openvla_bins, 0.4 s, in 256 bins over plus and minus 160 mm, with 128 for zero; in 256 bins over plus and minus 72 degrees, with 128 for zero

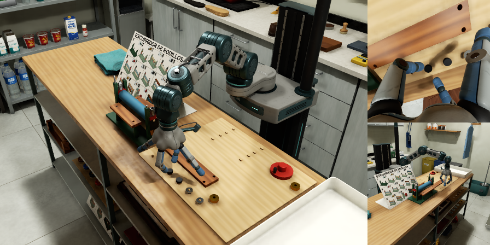R -49 143 1242, 0 83 56, -51 49 -71, 38, tips 0 -28 157, 124 0 138, 0 28 157, -124 0 138. Base. Camera 875, 0 -83 -56

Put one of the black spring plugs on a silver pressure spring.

128 139 136 128 128 128 60 128 128 128 128 128 128 128 128 128 128 128 128 128 128 128
